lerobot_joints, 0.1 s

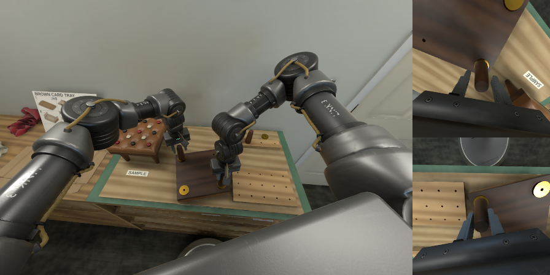R joints 95 21 -122 126 -62 -13 -163, 383 -171 157, 0 0 -100, 12 99 0, 30. L joints 88 -10 -112 54 -71 11 161, 580 -12 159, 0 0 -100, -9 100 0, 46. Torso joints 901. Base. Head -16 49. Camera 126 -22 744, 63 -18 -75, -27 -96 0
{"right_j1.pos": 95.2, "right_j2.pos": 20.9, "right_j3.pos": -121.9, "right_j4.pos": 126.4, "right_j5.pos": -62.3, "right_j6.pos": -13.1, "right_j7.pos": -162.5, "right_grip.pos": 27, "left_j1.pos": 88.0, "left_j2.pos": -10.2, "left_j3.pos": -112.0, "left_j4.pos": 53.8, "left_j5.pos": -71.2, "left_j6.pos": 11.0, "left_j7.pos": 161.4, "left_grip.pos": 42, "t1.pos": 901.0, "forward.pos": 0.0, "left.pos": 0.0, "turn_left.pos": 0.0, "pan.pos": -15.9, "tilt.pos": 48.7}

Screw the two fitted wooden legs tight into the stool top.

{"right_j1.pos": 94.5, "right_j2.pos": 20.9, "right_j3.pos": -122.1, "right_j4.pos": 126.0, "right_j5.pos": -62.1, "right_j6.pos": -13.7, "right_j7.pos": -162.8, "right_grip.pos": 0, "left_j1.pos": 87.4, "left_j2.pos": -10.5, "left_j3.pos": -112.3, "left_j4.pos": 52.9, "left_j5.pos": -70.8, "left_j6.pos": 10.9, "left_j7.pos": 161.0, "left_grip.pos": 42, "t1.pos": 901.0, "forward.pos": 0.1, "left.pos": 0.0, "turn_left.pos": 0.0, "pan.pos": -15.8, "tilt.pos": 48.7}
